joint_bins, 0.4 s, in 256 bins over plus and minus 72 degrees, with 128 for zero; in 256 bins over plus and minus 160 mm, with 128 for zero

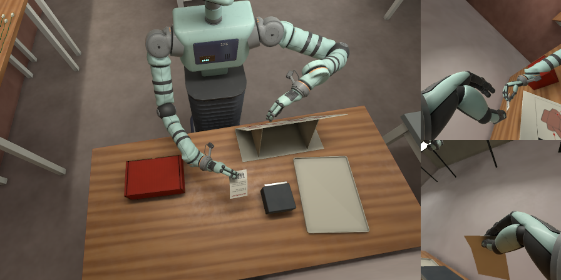R joints 36 10 -17 77 128 -30 -67, 600 17 198, 41 84 -35, 49 12 87, 0, tips 13 35 104, 18 43 105, 4 45 105. L joints 34 74 -8 129 107 -53 12, 436 175 341, 29 -41 -87, -50 71 -50, 39, tips 13 -13 105, 17 -65 106, 3 -65 105. Torso joints 259. Base. Camera 845 -78 1053, -43 1 -90, 11 99 -4

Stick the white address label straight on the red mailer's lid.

128 128 128 128 128 128 128 0 128 128 128 128 128 128 128 128 128 127 128 129 127 129 128 126 123 128 128 128 128 128 128 128 128 128 128 125 33 128
